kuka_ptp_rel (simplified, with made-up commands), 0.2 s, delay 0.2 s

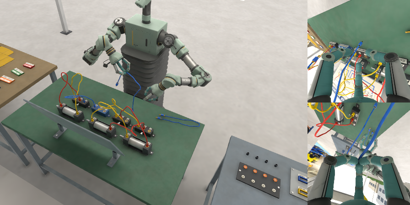R joints 68 9 -40 109 -139 116 51, 454 91 367, 6 70 -71, -100 9 0, 3, tips 0 -10 133, 8 6 133, -6 5 132. L joints 26 63 -27 126 111 -83 -1, 407 227 169, 21 -58 -78, -28 73 -62, 40, tips 0 28 146, 24 -14 146, -24 -14 146. Torso joints 437. Base. Camera 1383 710 1234, -64 -28 -71, -45 89 6

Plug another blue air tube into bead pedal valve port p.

R: PTP_REL {A1 -1.31, A2 0.28, A3 -0.48, A4 0.39, A5 -0.41, A6 -0.88, A7 -0.18}
R: GRIP(0.0)
L: PTP_REL {A1 -0.53, A2 -1.16, A3 -0.25, A4 -1.27, A5 -1.07, A6 0.23, A7 -1.11}
L: GRIP(39.9)
